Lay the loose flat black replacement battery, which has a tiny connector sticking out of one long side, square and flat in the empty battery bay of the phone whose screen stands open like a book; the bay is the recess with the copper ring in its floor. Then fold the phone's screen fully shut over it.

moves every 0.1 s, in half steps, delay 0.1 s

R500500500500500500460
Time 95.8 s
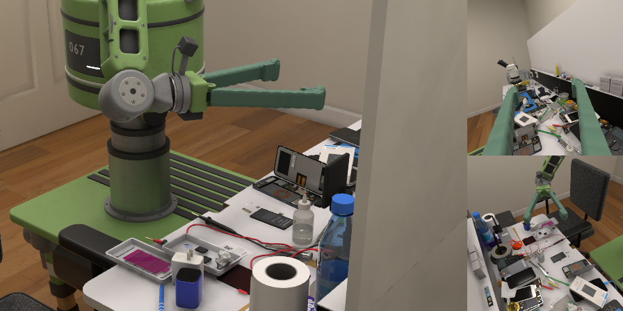C525 R532618582589507545545501411140e450537605

R500502500497500503460
R500506500492498508460
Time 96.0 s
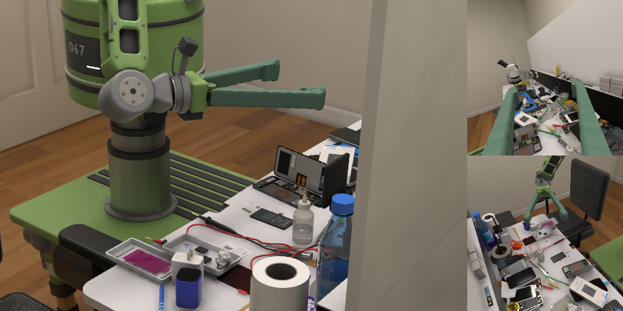C525 R532618582589507545545501411140e450537605

R499512504482496518500
R499520506471492527460
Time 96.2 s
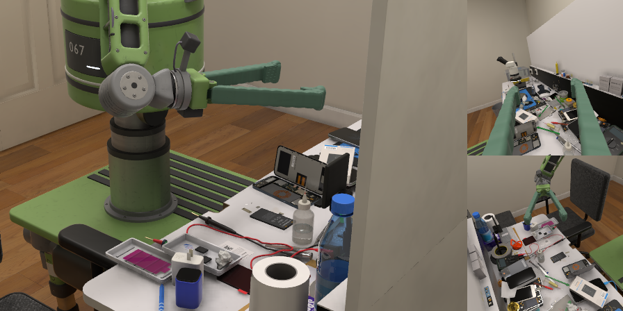C525 R532619582588513545546499411132e451535605

R497524505462488533460
R497530505453484539460
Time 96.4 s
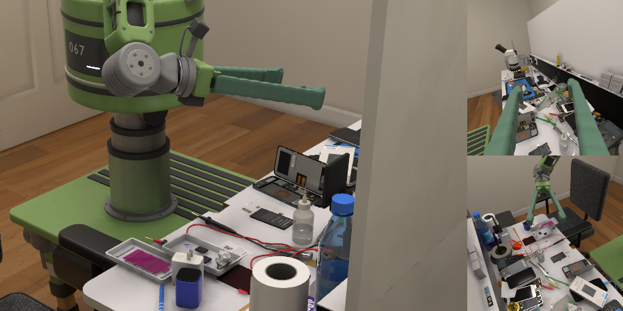C525 R532621583585528545549493413115e452528607

R495532507447480540460
R495532507447478538460
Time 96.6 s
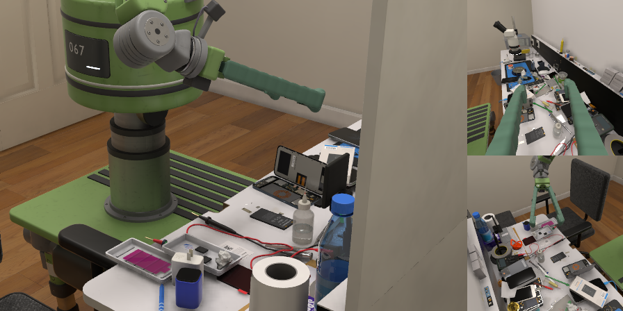C525 R532625583576548543556484419097e454518611

R493534506447474536460
R493534504448470534465
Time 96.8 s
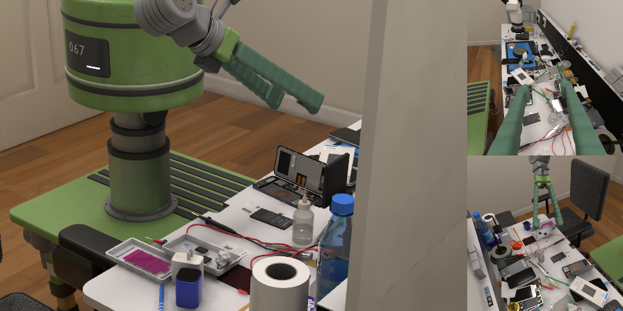C525 R531628584565566538565477428079e458508617

R495532503448468532500
R493534506447466530500
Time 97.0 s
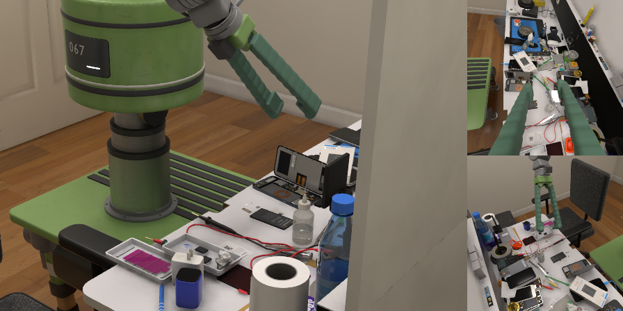C525 R530632584552580530576472441061e463501623

R493536506449462528500
R493536506452460525500
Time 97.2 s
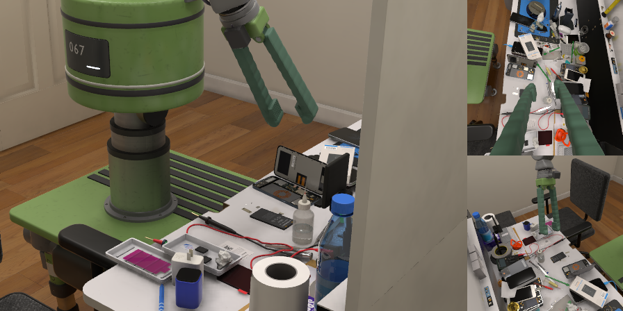C525 R530636585540589520586470459049e468495630

R493538506452458523500
R491538506453456521500
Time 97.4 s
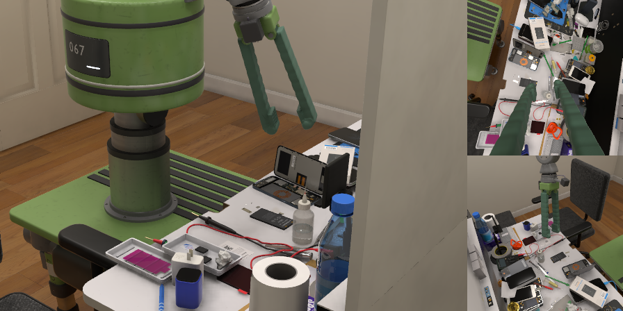C525 R529640585530595508594472478049e472491635

R492540508455452518500
R492544508457450518500
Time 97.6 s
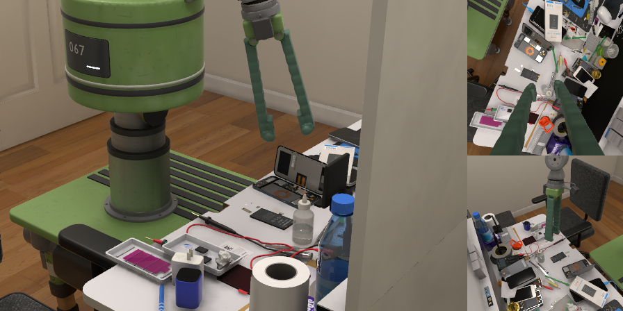C525 R528645586523597496597477500049e476489640

R493542508462454513500
R495540507469458509500
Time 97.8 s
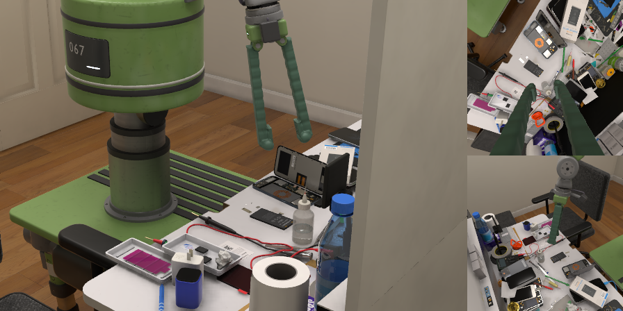C525 R527650587519597484596484522049e480489643

R491540506471460506500
R491542506474462504500
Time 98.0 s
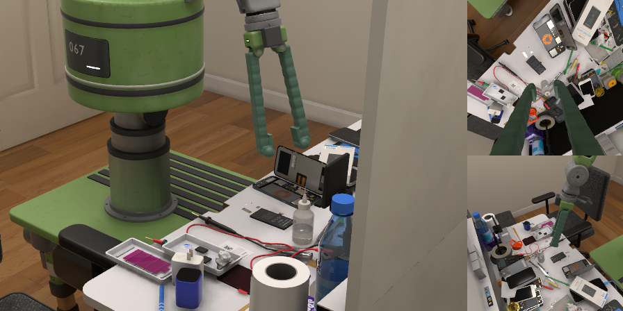C525 R527654588520595476592491539049e483490643

R492542508479464498500
R493542508481464496500
